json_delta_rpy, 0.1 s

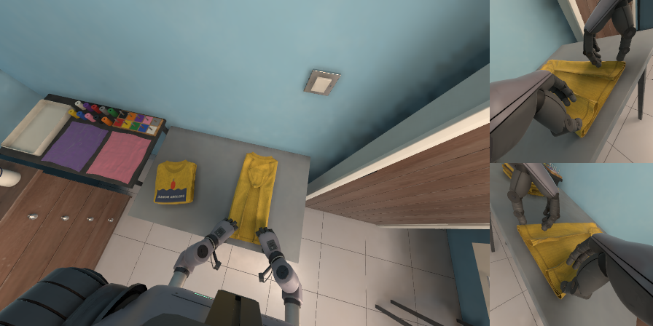R 175 -76 48, 3 13 -99, 85 52 9, 34, tips 15 23 124, 23 71 125, 5 71 125, -13 72 122, -33 72 109. L 171 74 48, 3 -12 -99, -88 47 -9, 34, tips 15 -22 124, 23 -71 125, 5 -72 125, -13 -72 122, -33 -72 110. Base. Camera 214 14 915, 35 9 -93, 25 -97 0

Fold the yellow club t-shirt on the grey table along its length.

{"right": {"position": {"x": -2.6, "y": 0.0, "z": -2.8}}, "left": {"position": {"x": -2.6, "y": 0.1, "z": -2.9}}}
